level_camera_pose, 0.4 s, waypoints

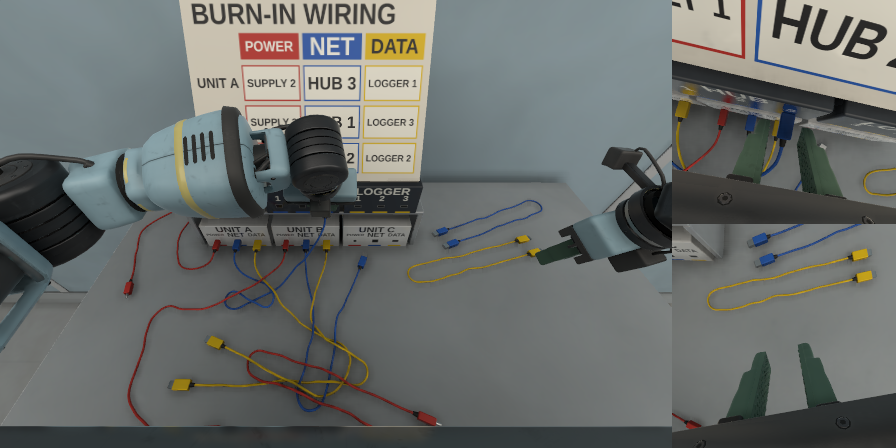R 341 354 257, -9 94 34, 96 -1 27, 28. L -25 378 391, 0 87 49, 100 1 -1, 28. Base. Head 0 48. Camera 547, 0 74 67, 100 0 0
R585589314491594534596499527028 L494594348500587549600501499028 B500500500 E500500

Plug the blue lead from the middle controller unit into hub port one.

R545591324500588548600500499028 L463588334504590542599501487028
